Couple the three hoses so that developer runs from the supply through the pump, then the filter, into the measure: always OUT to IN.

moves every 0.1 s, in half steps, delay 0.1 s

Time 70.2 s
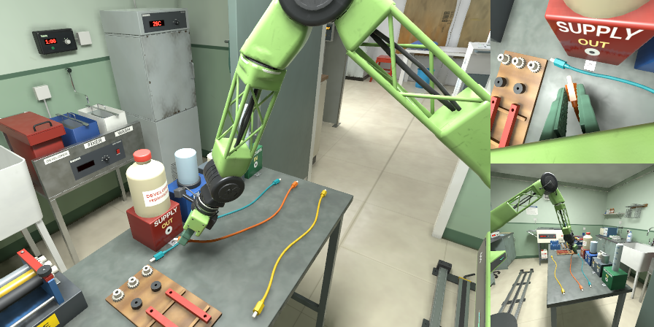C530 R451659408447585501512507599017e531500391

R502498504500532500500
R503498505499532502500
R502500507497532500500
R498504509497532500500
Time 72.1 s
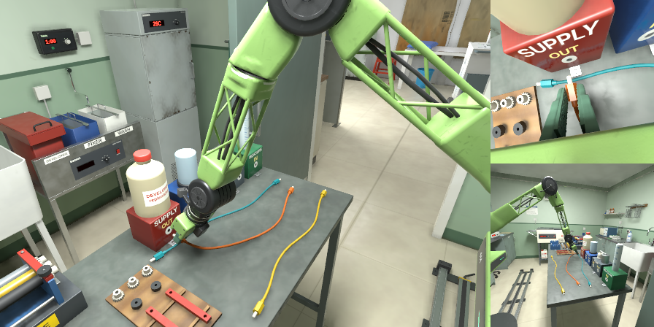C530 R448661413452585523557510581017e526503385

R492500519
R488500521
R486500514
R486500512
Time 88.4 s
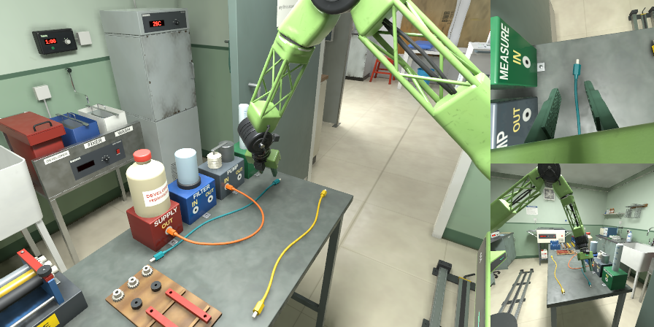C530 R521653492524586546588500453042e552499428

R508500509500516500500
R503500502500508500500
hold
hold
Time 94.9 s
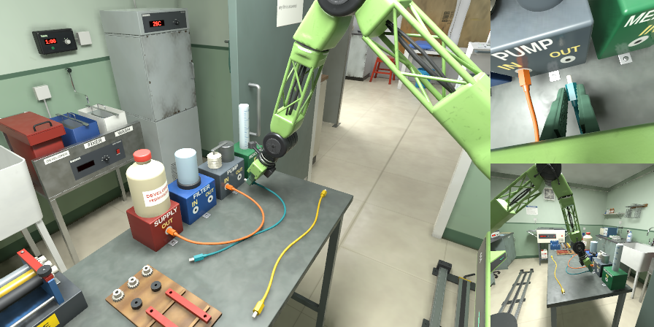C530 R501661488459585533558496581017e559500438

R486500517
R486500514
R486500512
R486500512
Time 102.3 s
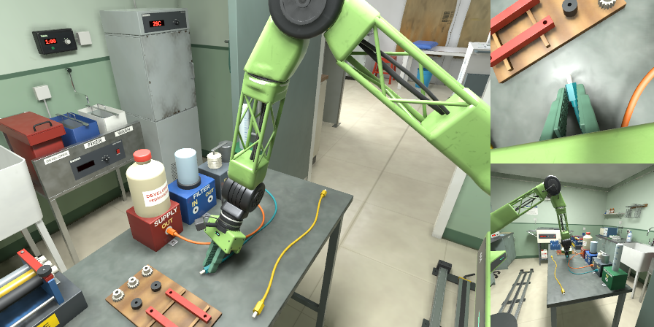C530 R471670391458585468439500579017e529506398

R499440524498518499500
R498434534500526500500
R497448539500532500500
R497470543498534499500
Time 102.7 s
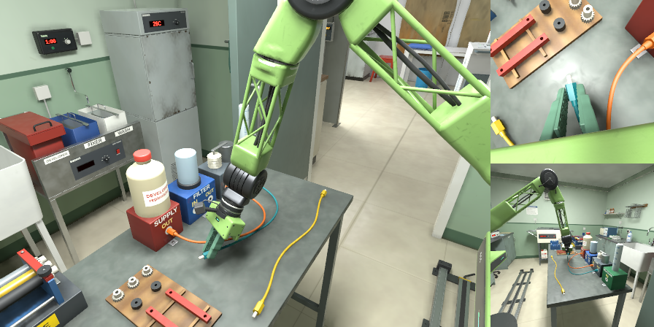C530 R470661395456585472447501585017e536497397

R495492545498536499500
R498498544500536500500
R498500544500536500500
R498500544498536499500
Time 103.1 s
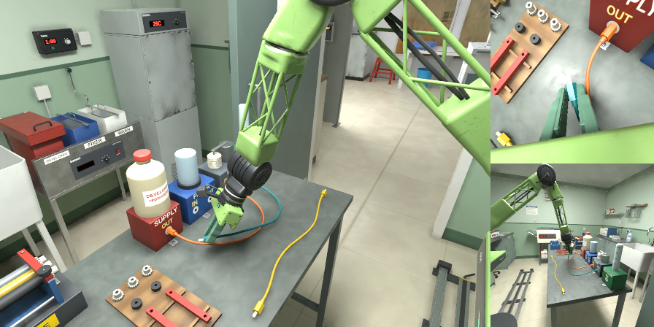C530 R470655405450585485475502597017e540493398

R500500546498536499500
R500500546500536500500
R500500546500536500500
R499500543500536500500
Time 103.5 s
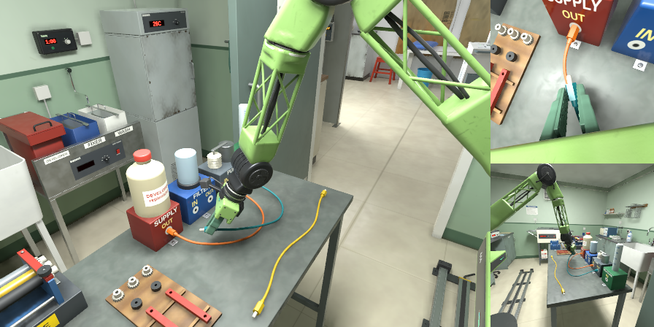C530 R470655415448585498502503600017e540493399

R501500544500536500500
R501500544500536500500
R501500544500536500500
R498500544500536500500
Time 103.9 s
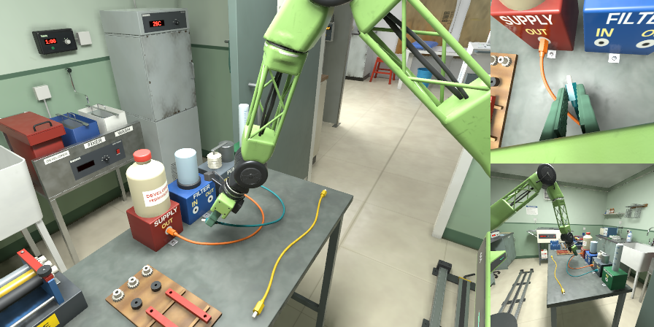C530 R470655425449585512528504596017e540494400

R494510543499536502500
R489520540499532502500
R485528532500522500500
R483526522500514500500
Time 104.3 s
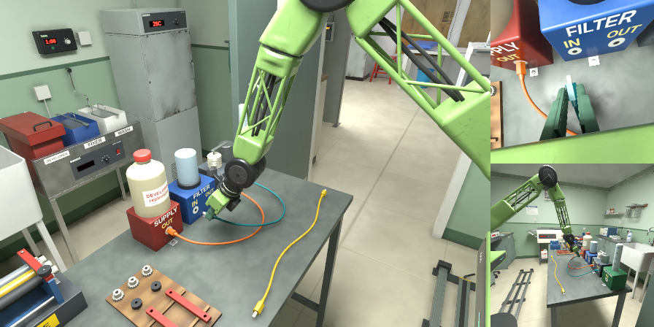C530 R468658434453585524552505585017e538497401

R489518511500508500500
R493506505
R496498502
hold
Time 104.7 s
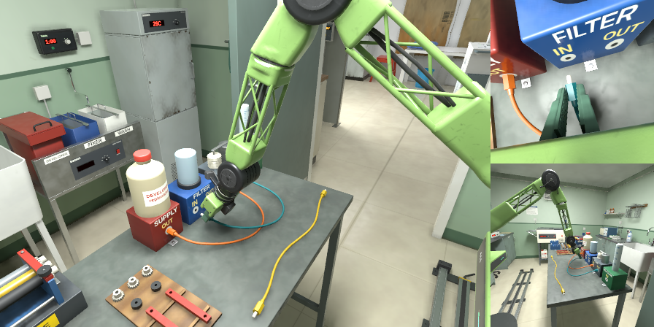C530 R466661437455585527558505581017e535501402

hold
hold
R497500510
R491500521
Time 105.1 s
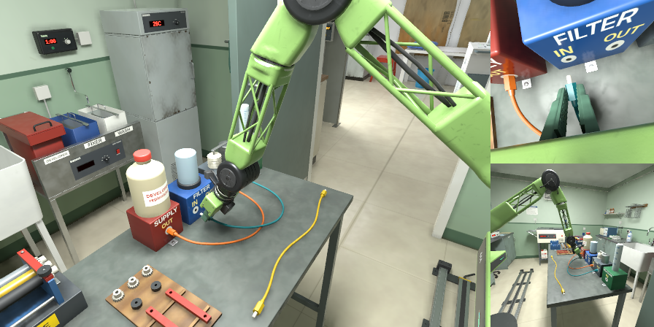C530 R465661437455585527558505582017e535501402

R487500520
R487500513
R487500510
R487500510
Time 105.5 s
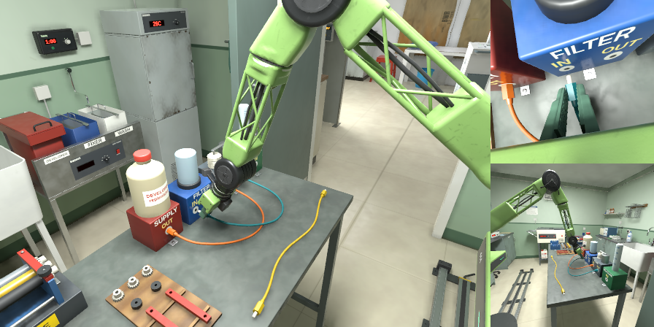C530 R463661441455585527558505582017e535502404

R484502510
R484500510
R483500512
R482500514
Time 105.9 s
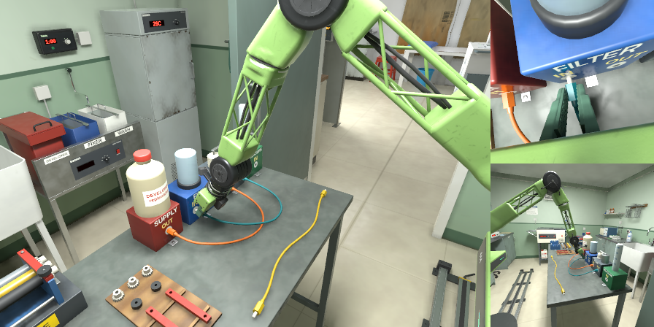C530 R460661443455585527558505582017e534503405

R480500515
R476500517
R475500519
R474500517
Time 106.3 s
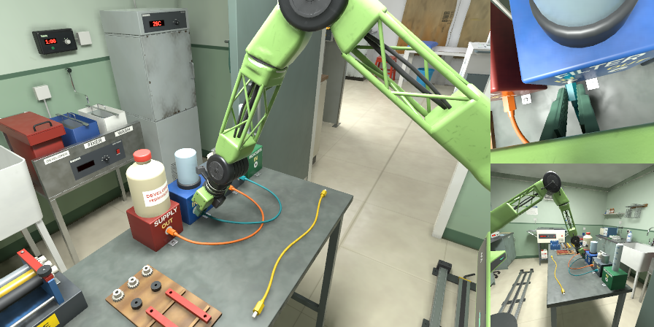C530 R459661444456586526558505582016e533504406

R478500515
hold
hold
R487500510
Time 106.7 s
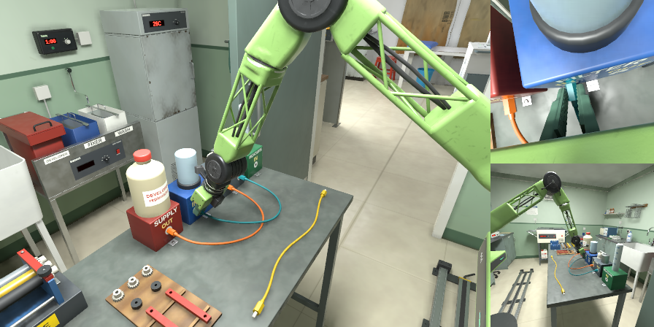C530 R458661444457587525558505581016e533504406

R493500505
R499500502
R503500500
hold
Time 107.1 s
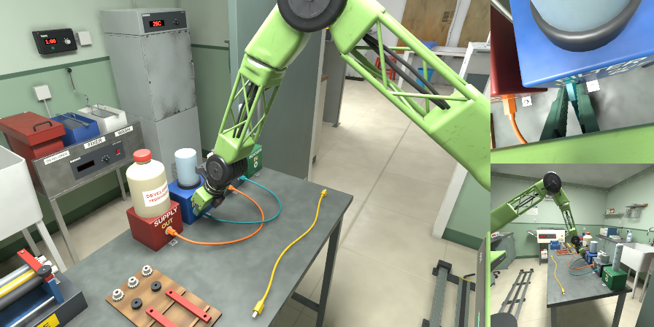C530 R458661444456586526558505581017e533504406

hold
R503500500500500500516
hold
hold
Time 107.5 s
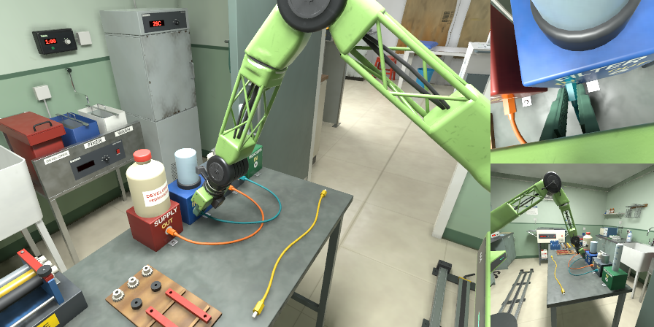C530 R458662444455585526558505581020e533504406

hold
hold
hold
R505490497500500500509
R512474494
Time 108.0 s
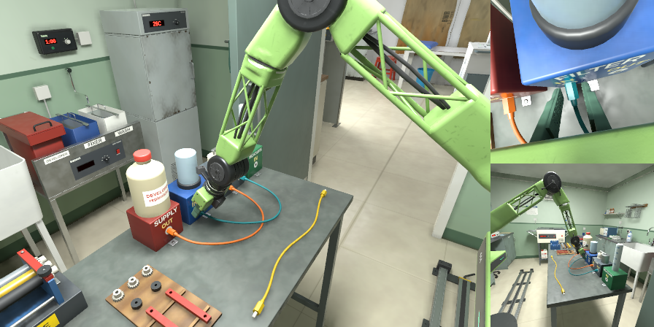C530 R458661444455585527558505582033e533504406

R526456493500506500500
R543448493500516500500
R560452501501524498500
R580474515501530498500
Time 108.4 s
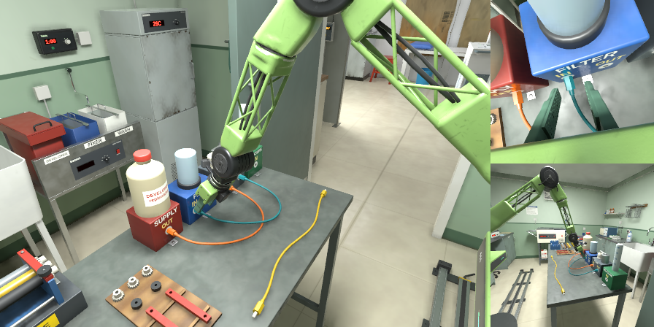C530 R464653443456585529562505578042e539496402

R591496526501534498500
R598504531501536498500
R601504531501538498500
R599506530500538497500
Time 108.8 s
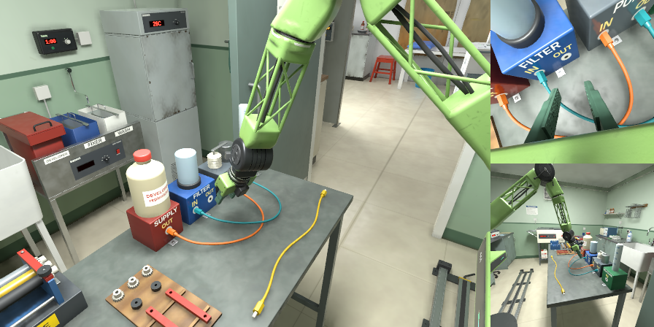C530 R483650448465585539579504561042e546490403

R599506530500536497500
R601506531501536498500
R599506530501538498500
R597504528500538497500
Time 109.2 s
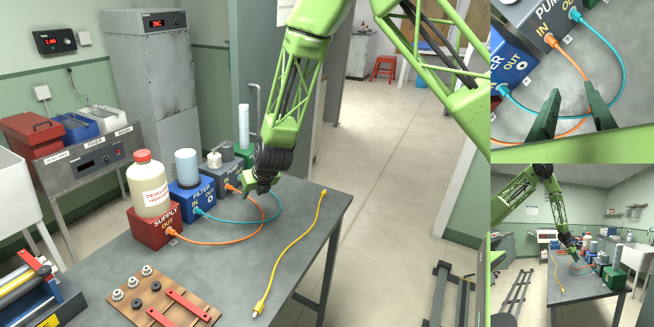C530 R505651454478585547593503537042e551487406

R600504528500538497500
R600506528501538498500
R599506527501536498500
R599506527500536497500
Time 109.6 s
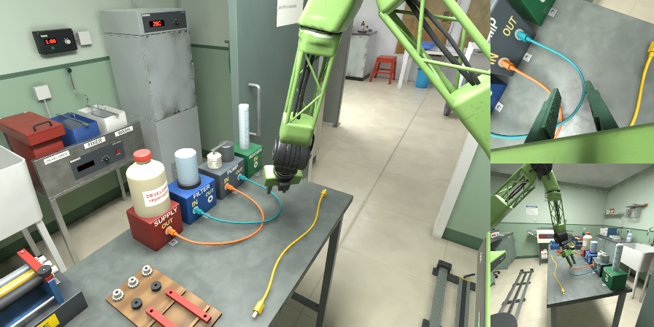C530 R524651460491586551599503513042e556486412

R601504526500538497500
R600504525500538497500
R598504524500536497500
R594504523500534497500
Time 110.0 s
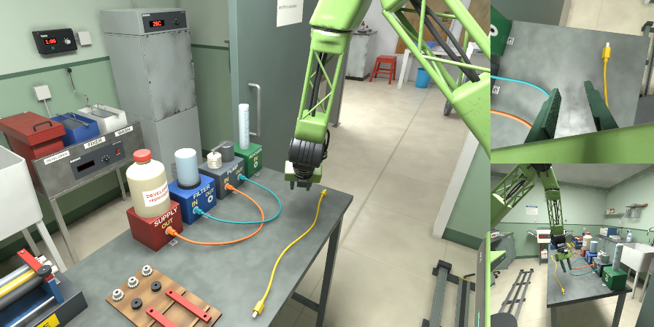C530 R548653466508586551598501482042e562485420

R581504520500530497500
R559504513501522498500
R537502508501514498500
hold
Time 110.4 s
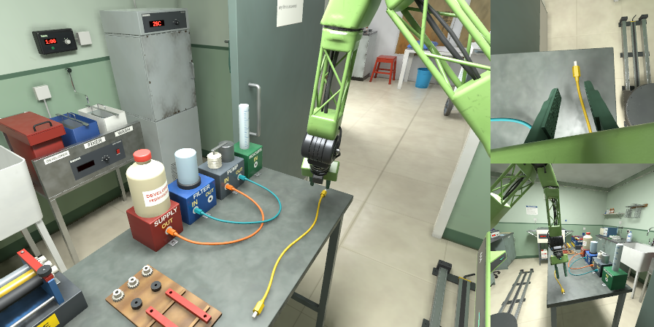C530 R565653470520585548592500461042e567485427

R504500501500502500500
hold
hold
R502512507500502500494
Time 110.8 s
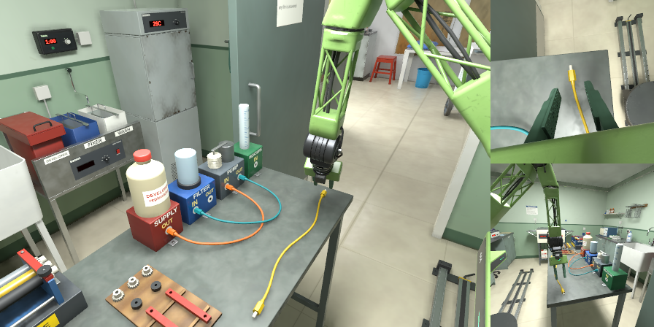C530 R568653471522585547591500458042e568485428

R506528515500504500500
R509544525500508500500
R511552529500510500493
R512552527500508500500
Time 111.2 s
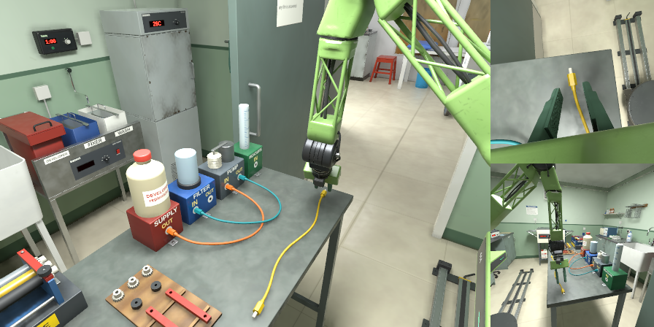C530 R569660475524585546589500454034e566490433

R510546523500506500500
R508532516
R506522512
R505512507
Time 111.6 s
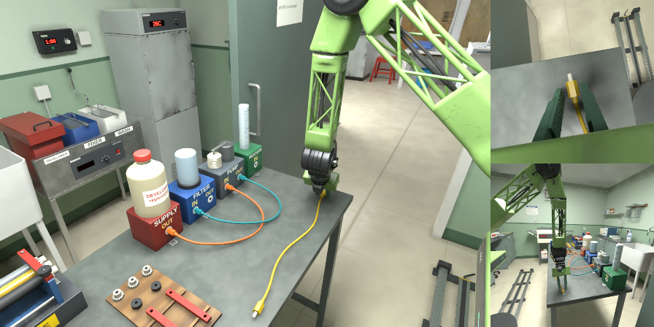C530 R571669479526585545587500451029e563500442

hold
hold
R500498500500500500471
hold
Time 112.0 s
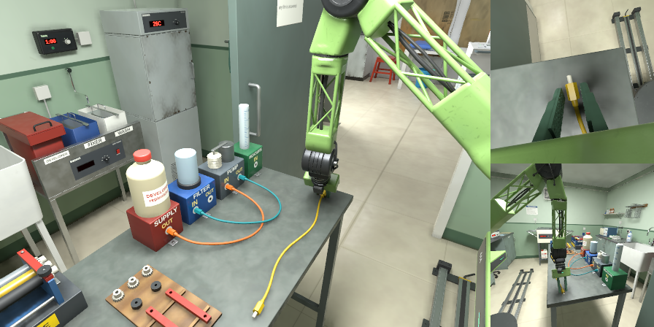C530 R571670480526585545587500451029e563501443

hold
hold
hold
hold
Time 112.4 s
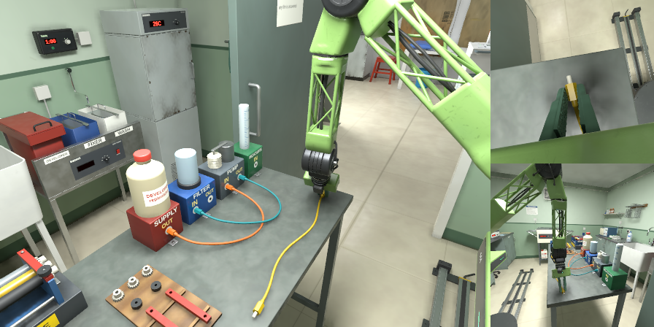C530 R571670480526585545587500451017e563501443

hold
hold
R495482503500496500500
R487460507500492500500
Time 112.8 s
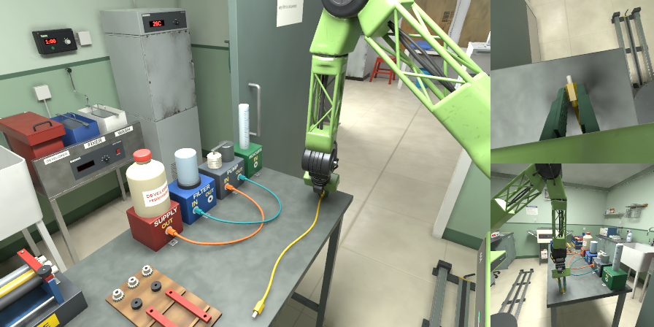C530 R571670480526585545587500451017e563501443

R474438517500486500500
R456434529498482499500
R437450545498478499500
R420472557501476498500
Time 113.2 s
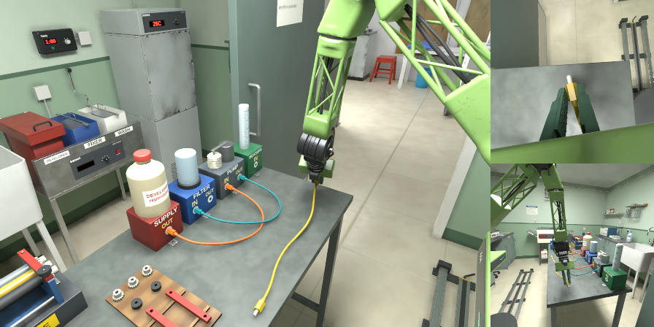C530 R564657485521586547592499461017e569491437

R411492562501474498500
R409498561500470500500
R420498554500466500500
R433500544501464498500
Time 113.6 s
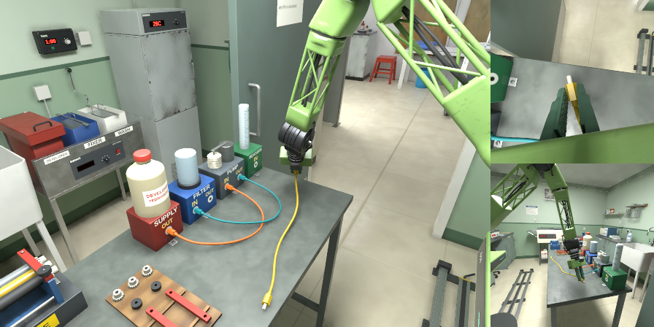C530 R545655498511585551598498481017e567492436

R450500532501462498500
R464500523501462498500
R475500516500462500500
R479500511500462500500
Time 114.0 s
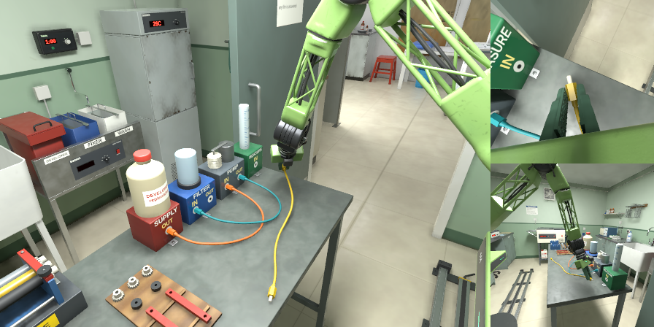C530 R536655504500585553600496506017e567494439

R480500510501464498500
R479500507501464498500
R479502507501462498500
R481500508501462498500
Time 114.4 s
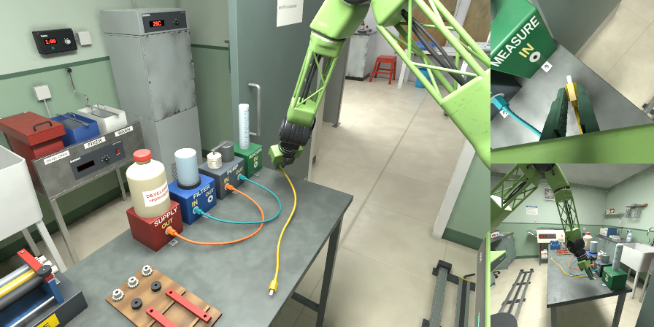C530 R530655506485585551593495536017e569494441

R481498508498464499500
R479500507498464499500
R481500508501464498500
R481500508501466498500
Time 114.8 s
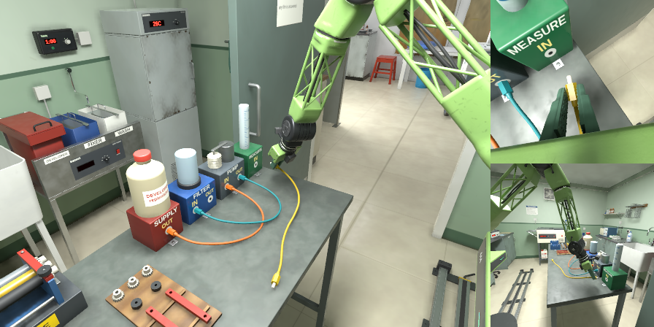C530 R526655508473585545579494560017e572495445

R478506508500468500500
R474516510500468500500
R474524513501474498500
R477526513501482498500
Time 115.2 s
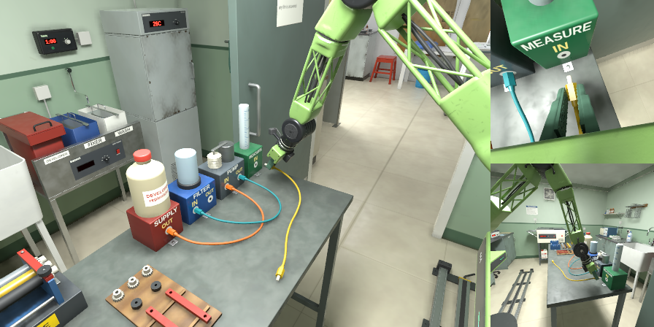C530 R521658510464585538563493577017e574497449

R483522509500488500500
R489512507
hold
hold
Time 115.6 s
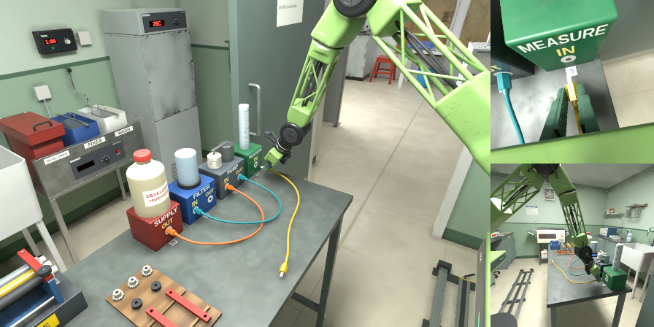C530 R518661512461585535557492582017e572502452

R500500500
R499500502
hold
hold
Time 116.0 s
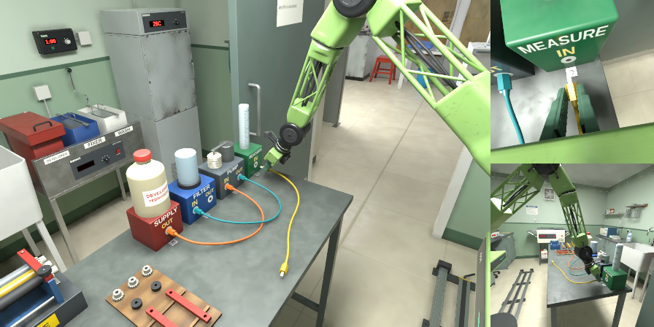C530 R518661512461585535557492582017e572502452

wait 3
R497500508
R492500517
R488500519
R486498514
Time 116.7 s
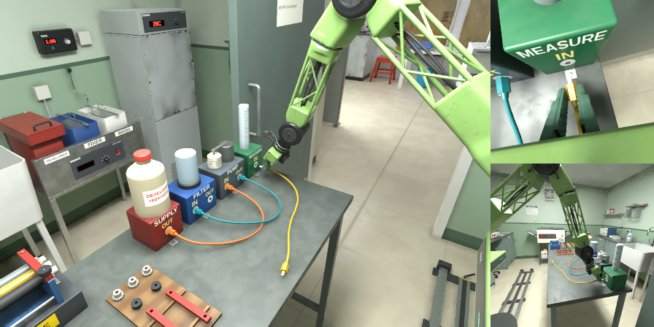C530 R517661514461585535557492582017e572503453

R484498510
R485500509
R486500512
R486498512
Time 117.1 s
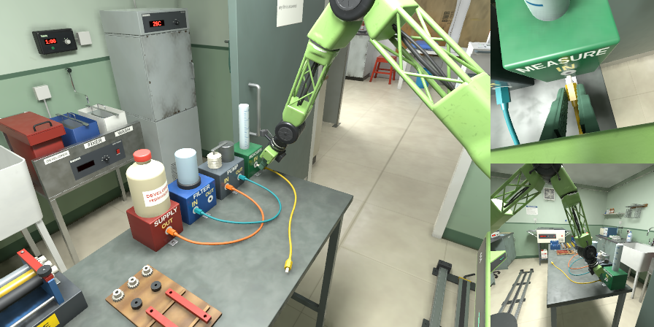C530 R514661516461585535557492582017e571504453

R484500510
R482500514
R482500514502500501500
R479500517
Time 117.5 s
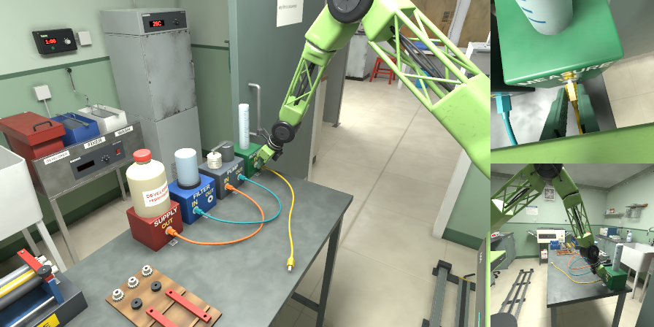C530 R511661518462585535557492581017e570505454

R480500515
R480500515
hold
hold
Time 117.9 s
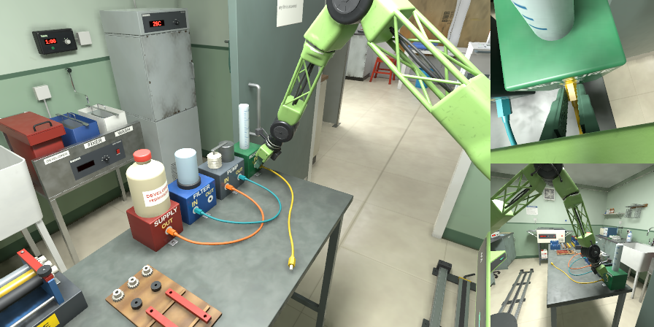C530 R510661519462586535557492581017e569506454

R488500509
R496500505
R500500500
R502500497
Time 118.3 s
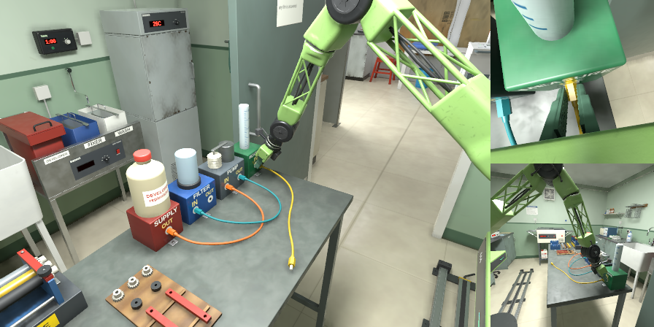C530 R510661519462586535557492581017e569505454

hold
hold
R502500497500500500516
hold
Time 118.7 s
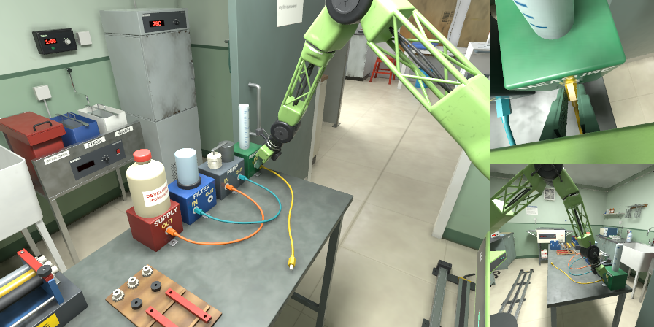C530 R510661519461585536558492581017e570505454

hold
hold
R501496498500500500509
R508482493
